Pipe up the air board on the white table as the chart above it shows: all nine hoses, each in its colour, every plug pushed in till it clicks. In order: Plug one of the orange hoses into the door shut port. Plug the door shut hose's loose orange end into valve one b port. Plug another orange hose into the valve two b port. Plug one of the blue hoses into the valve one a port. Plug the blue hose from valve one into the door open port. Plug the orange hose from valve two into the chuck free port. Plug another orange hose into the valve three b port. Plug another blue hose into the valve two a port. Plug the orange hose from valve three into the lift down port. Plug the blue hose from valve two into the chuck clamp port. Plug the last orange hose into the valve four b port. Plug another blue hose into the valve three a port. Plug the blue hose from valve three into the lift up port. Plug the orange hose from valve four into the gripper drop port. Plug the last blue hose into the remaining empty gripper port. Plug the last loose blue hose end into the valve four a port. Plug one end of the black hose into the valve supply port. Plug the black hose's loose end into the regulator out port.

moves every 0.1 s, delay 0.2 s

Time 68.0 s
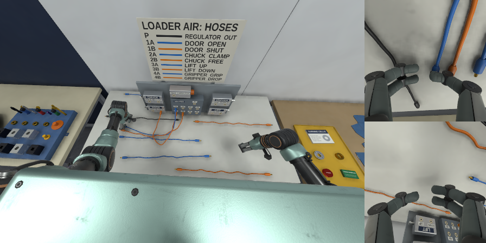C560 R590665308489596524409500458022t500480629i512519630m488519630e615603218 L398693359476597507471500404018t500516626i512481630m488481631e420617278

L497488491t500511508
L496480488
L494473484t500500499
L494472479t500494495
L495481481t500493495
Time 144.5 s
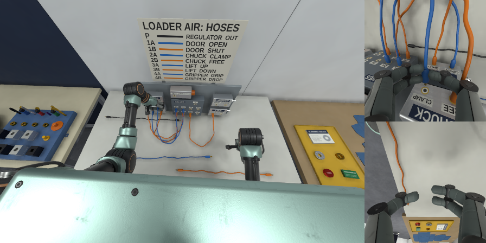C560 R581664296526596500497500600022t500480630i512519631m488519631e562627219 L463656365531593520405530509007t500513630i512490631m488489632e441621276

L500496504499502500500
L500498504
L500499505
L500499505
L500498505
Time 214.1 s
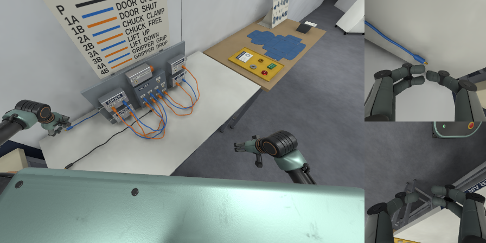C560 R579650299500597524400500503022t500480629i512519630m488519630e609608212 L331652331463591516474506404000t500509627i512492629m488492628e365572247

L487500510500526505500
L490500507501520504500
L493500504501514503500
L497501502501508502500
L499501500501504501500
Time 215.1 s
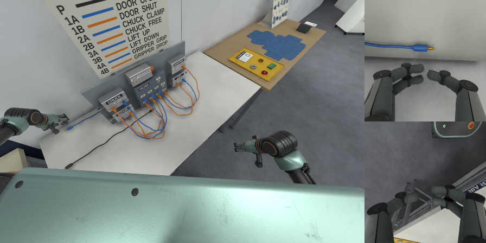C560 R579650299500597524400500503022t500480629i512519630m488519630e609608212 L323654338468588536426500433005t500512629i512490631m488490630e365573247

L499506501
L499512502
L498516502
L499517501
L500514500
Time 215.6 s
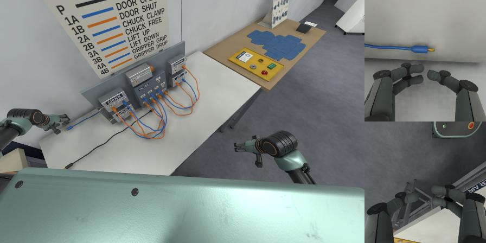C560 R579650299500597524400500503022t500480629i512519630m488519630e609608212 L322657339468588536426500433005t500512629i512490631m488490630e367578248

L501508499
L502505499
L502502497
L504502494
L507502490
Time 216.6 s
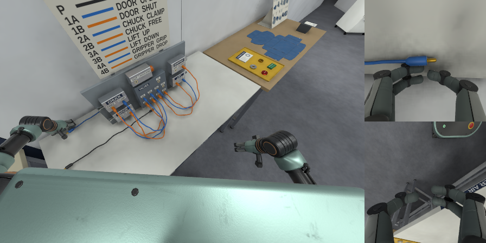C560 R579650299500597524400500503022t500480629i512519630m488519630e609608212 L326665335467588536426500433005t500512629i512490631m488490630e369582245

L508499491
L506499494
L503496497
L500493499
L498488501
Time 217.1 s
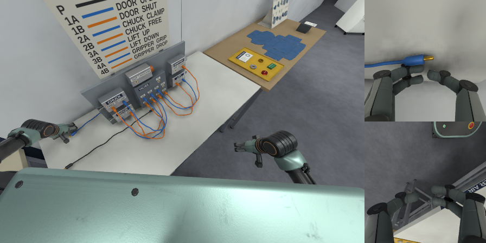C560 R579650299500597524400500503022t500480629i512519630m488519630e609608212 L330665330468588536426500433005t500512629i512490631m488490630e365573242

L498487502
L499490501
hold
L501498499
hold
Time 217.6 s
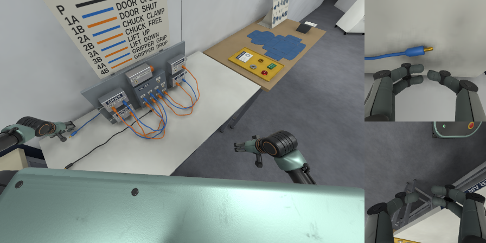C560 R579650299500597524400500503022t500480629i512519630m488519630e609608212 L330661330468588536426500433005t500512629i512490631m488490630e363565245

Lt500504500i500495500m500496500
L501496500500497500500t500508500i500491500m500492500
L502494502499493499500i500492500m500492500
L504493503498486499500
L505493501498479498500
L507492500498473497500
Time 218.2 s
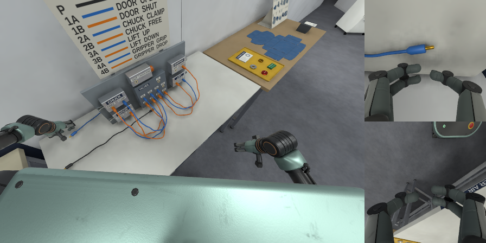C560 R579650299500597524400500503022t500480629i512519630m488519630e609608212 L330659331467588534429500429018t500518629i512483631m488484630e363565245

L508492499498470496500
L508492498499468496500
L508492497499468496500
L508492495500468496500
L508492495500468496500
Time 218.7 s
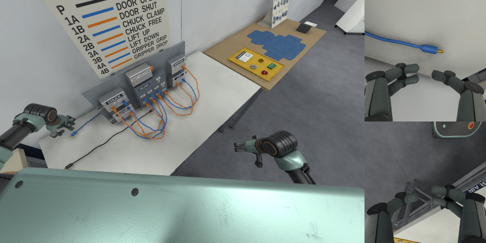C560 R579650299500597524400500503022t500480629i512519630m488519630e609608212 L333656331461591513469501405022t500520629i512481631m488481630e368580248

L507492494500467496500
L507492495501467496500
L505492496501467496500
L504493497502468496500
L503494499502469496500
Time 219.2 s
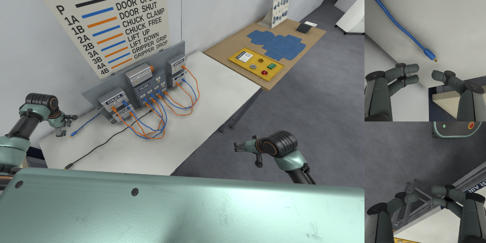C560 R579650299500597524400500503022t500480629i512519630m488519630e609608212 L337653328467594492527501404022t500520629i512481631m488481630e373588255

L503494501502470497500
L502494502502473497500
L502495501502478498500
L502495500501485499500
L502495500501492499500
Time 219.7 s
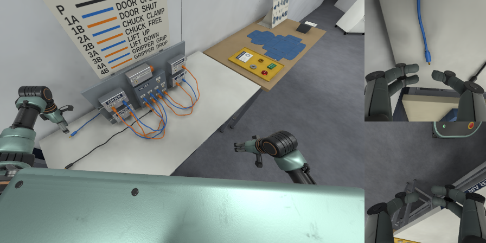C560 R579650298500597524400500503022t500480629i512519630m488519630e609608212 L338650328482596481573500432022t500520629i512481631m488481630e376590264

L501496499500496500500
hold
L501499499500500500500
hold
hold
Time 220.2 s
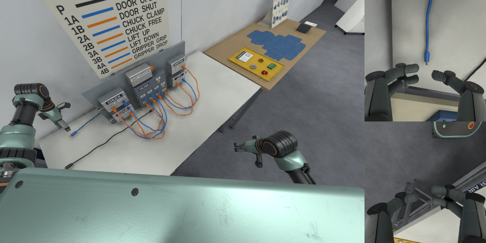C560 R579650298500597524400500503022t500480629i512519630m488519630e609608212 L339649328486597479583500444022t500520629i512481631m488481630e377589267

L501503499500499500500
L501509498
L502517497501498500500
L503524496501497501500
L503526497
L502524498500499500500
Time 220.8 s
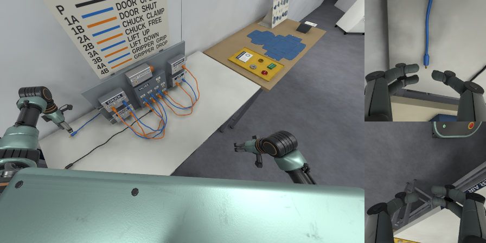C560 R579650298500597524400500503022t500480629i512519630m488519630e609608212 L339654328487597480584500446022t500520629i512481631m488481630e378591267

L501520499
L500515499
L501510500
L500505499
hold
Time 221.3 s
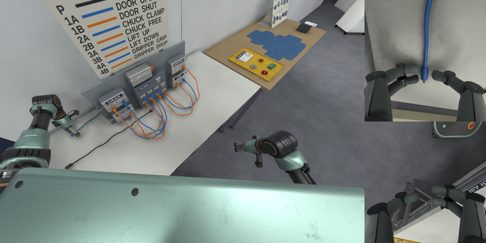C560 R579650298500597524400500503022t500480629i512519630m488519630e609608212 L340665327487597479585500448022t500520629i512481631m488481630e382595269

L501501499
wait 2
Lt500495500i500503501m500504500
Lt500494500i500504501m500505500
hold
Lt500496500i500504501m500505500
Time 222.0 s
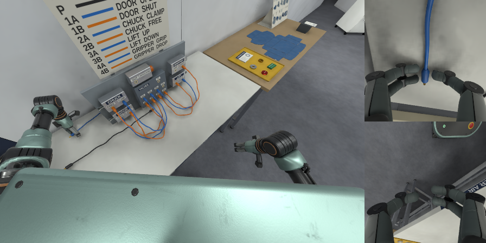C560 R579650299500597524400500503022t500480629i512519630m488519630e609608212 L340666328487597479585500448021t500519629i512482630m488481630e383596270

Li500504501m500505500
Lt500503500i500504501m500501500
Lt500503500i500504501m500499500
Lt500497498i500501499m500503498
Lt500489494i500506496m500509495
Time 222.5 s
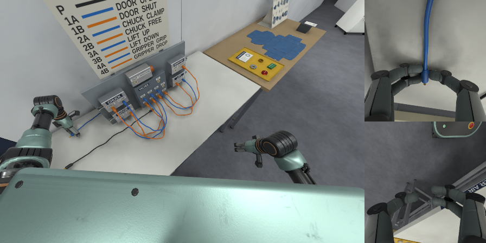C560 R579650299500597524400500503022t500480629i512519630m488519630e609608212 L340666328487597479585500448010t500515629i512488630m488487631e383595270

Lt500482489i500511493m500515492
L501499498t500482488i500513492m500515491
L501494497i500513493
L500487496t500484489m500515492
L498474494497504501500t500487492i500510495m500513494
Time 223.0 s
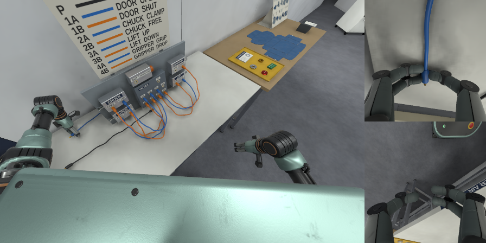C560 R579650298500597524400500503022t500480629i512519630m488519630e609608212 L340666327487597479585500448008t500513629i512489629m488488630e383596269

L497462493494509502500
L496456495490517504500
L494455498487524507500
L493457499486527509500t500485490i500512493m500514492
L493458499487528510500t500483489i500513493m500516492
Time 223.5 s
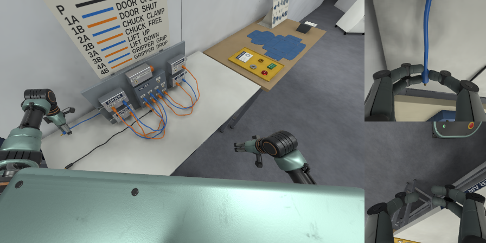C560 R579650298500597524400500503022t500480629i512519630m488519630e609608212 L339652325481595474578498437007t500513629i512490630m488488631e379592266

L493457498488529511500m500515492
L493457497489528512500t500485491i500511494m500514493
L493455497489528514500t500486491
L494456498490525514500
L495459499492521513500
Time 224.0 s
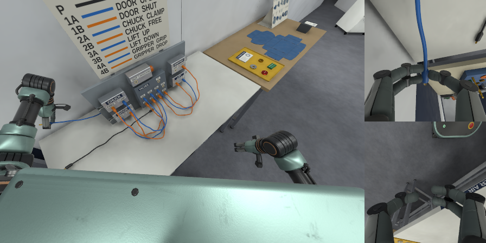C560 R579650298500597524400500503022t500480629i512519630m488519630e609608212 L334630325449581472538492408007t500513629i512490631m488488631e375589263

L495465499495515510500
L497474498497509506500
L498483498499504503500
L499492499
hold
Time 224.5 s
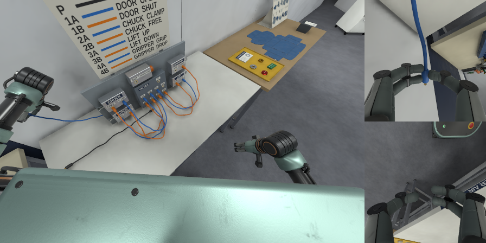C560 R579650299500597524400500503022t500480629i512519630m488519630e609608212 L330611325426566484508484402007t500513630i512490631m488488631e367576255

hold
hold
R501499499 L501498498
R501495499e501496500 L501494498e500497501
R501489499e500489500 L501488499e501492501
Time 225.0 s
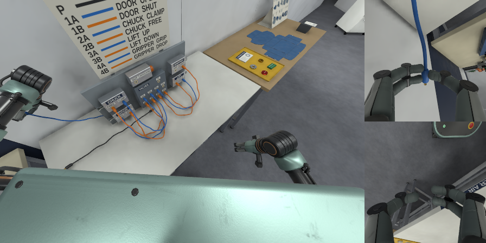C560 R579650298500597524400500503022t500480629i512519630m488519630e609608212 L330609325426565484507484401007t500513630i512490631m488488631e366574255

R501482499e500482500 L501481499e501484501
R501476499e503477501 L500475499e500477500
R500472499e506474503 L500471498e499474500
R500474499e504476502 L501473498e499476501
R501478499e500479500 L501477499e500479500
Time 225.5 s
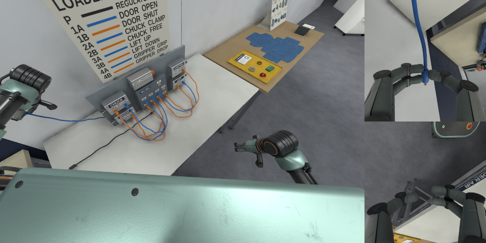C560 R579649299501597524400500503022t500480629i512519630m488519630e610608212 L330608325426565484507484401007t500513630i512490631m488488631e366575255

R501478499e500478500 L501477499e501479500
R501478499e499478500 L501478499e501479500
R501477499e500478500 L501476498e500478500
R501477498e500478500 L501476498e500478500
R500478499e499479500 L500477498e500480500
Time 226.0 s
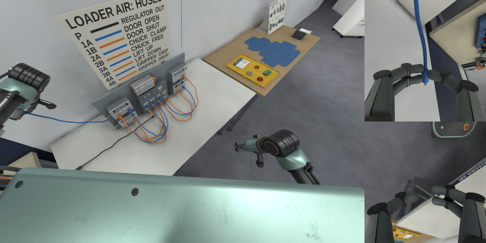C560 R579649299500597524400500503022t500480629i512519630m488519630e611607213 L330607325426565484507484401007t500513630i512490631m488488631e366574255

R500481499e497481499 L501481499e501483500
R501485499e493484497 L500485499e502485500
R501492499e494491497 L501491499
hold
hold
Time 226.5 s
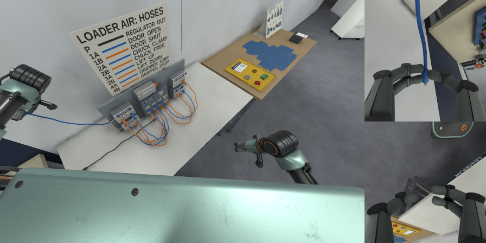C560 R579650298500597524400500503022t500480629i512519630m488519630e610608212 L330609325426565484507484401007t500513630i512490631m488488631e366575255

L500498499
hold
hold
L501498498 B501498502
B503490512
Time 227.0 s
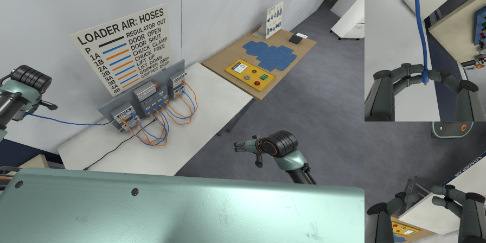C560 R579650299500597524400500503022t500480629i512519630m488519630e609607212 L330609325426565484507484401007t500513630i512490631m488488631e366574255

B507477528
B512464545
B517454559
B520447567
B522443572
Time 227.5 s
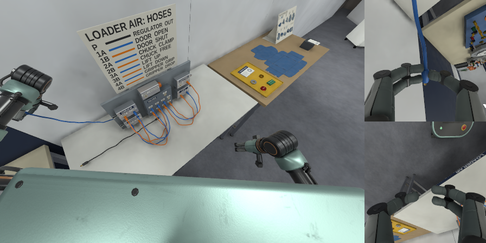C560 R580650299501597525400500503022t500480629i512519630m488519630e610607210 L331609325426565484507484401007t500513630i512490631m488488631e367574258

B521445570
R498499500 B519450565
B516457556
B511468541
B506481524
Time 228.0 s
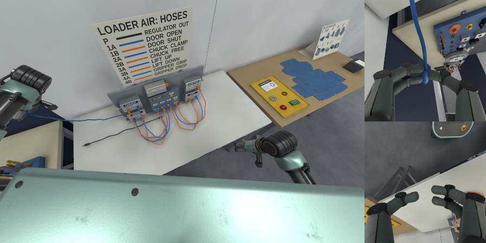C560 R579651299500597524400499503022t500480629i512519630m488519630e605608209 L330608325426565484507484401007t500513630i512490631m488488631e364574257

B503492510
B501494504
B502488506
B504477511
B506468515
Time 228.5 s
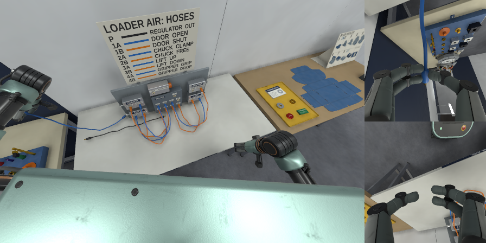C560 R579650298501597524400500503022t500480629i512519630m488519630e609607212 L330609325426565484507484401007t500513630i512490631m488488631e366573255

B507459518
B509452522
B510446525
B512441529
B512437530
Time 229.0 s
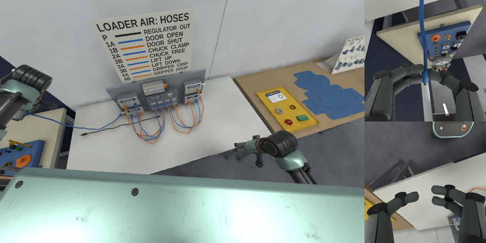C560 R580651299500597524400500503022t500480629i512519630m488519630e607607211 L331608325426565484507484401007t500513630i512490631m488488631e364574256

B513433532
B514431533
B515427535
B515427535
B514427535
